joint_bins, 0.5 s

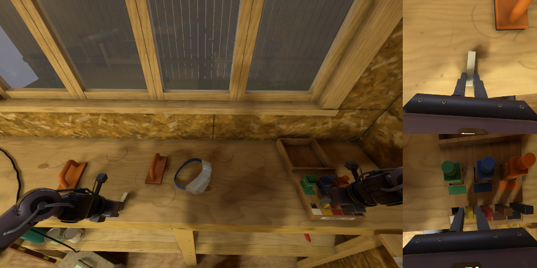R joints 73 99 -92 113 -57 -8 103, 387 -467 1070, 26 -1 -96, -3 -100 0, 24. L joints -24 62 6 122 -60 -34 88, 391 323 1018, 37 -7 -93, -18 -98 1, 15. Torso joints 929. Base. Head 0 43. Camera 136 -1 1645, 73 0 -68, 0 -100 0

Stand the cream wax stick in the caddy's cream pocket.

130 130 133 131 121 130 130 55 126 135 149 141 112 136 147 29 128 128 128 128 128 128
